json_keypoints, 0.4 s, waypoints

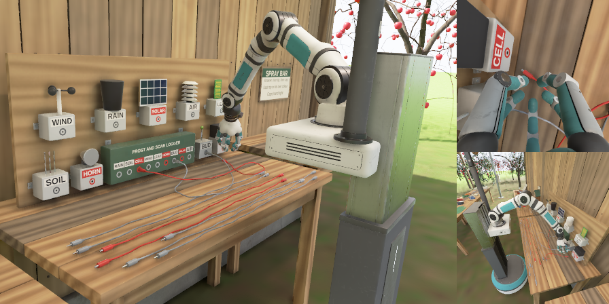R 679 -325 91, 24 -32 -91, -67 63 -40, 34, tips 0 -26 146, 23 -7 146, 14 20 146, -15 20 146, -23 -8 146. Base. Camera -370 1099 514, 58 -78 -25, -79 -60 6
{"arm": {"points": [649.4, -286.1, 200.3, 696.9, -341.9, 101.4, 660.6, -307.9, 79.7], "thumb": [0.0, -25.8, 146.4], "index": [23.4, -7.4, 146.0], "middle": [14.5, 20.1, 146.0], "ring": [-14.6, 20.1, 145.9], "little": [-22.9, -7.7, 146.0]}, "base": [0.0, 0.0, 0.000]}

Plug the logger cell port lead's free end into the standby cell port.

{"arm": {"points": [649.1, -285.5, 182.9, 695.9, -342.5, 84.7, 660.7, -309.8, 63.1], "thumb": [0.0, -21.8, 147.0], "index": [21.1, -7.2, 146.4], "middle": [13.5, 18.7, 146.9], "ring": [-13.7, 18.7, 146.8], "little": [-22.0, -7.4, 146.4]}}
